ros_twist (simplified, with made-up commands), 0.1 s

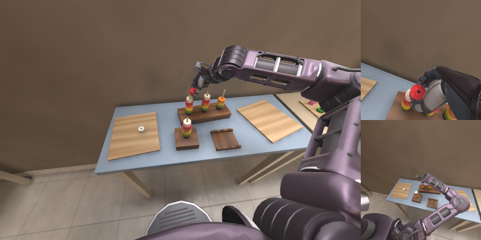R 526 -163 1050, 8 37 -93, 98 -21 0, 31, tips 13 17 105, 21 60 105, 5 61 105, -9 34 50, -18 34 45. Base. Camera 127 -18 1352, 64 -13 -76, -20 -98 0

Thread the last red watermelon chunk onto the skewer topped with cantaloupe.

twist: {linear: {x: 0.042, y: -0.241, z: 0.000}, angular: {x: -0.03, y: -0.07, z: -0.25}}
gripper: {position: 0.016}
thumb: {thumb_x: 0.000, thumb_y: 0.000, thumb_z: 0.000}
index: {index_x: 0.000, index_y: 0.000, index_z: 0.000}
middle: {middle_x: 0.000, middle_y: 0.000, middle_z: 0.000}
ring: {ring_x: 0.000, ring_y: 0.000, ring_z: 0.000}
little: {little_x: 0.000, little_y: 0.000, little_z: 0.000}
cmd_vel: {linear: {x: 0.000, y: 0.000}, angular: {z: 0.00}}
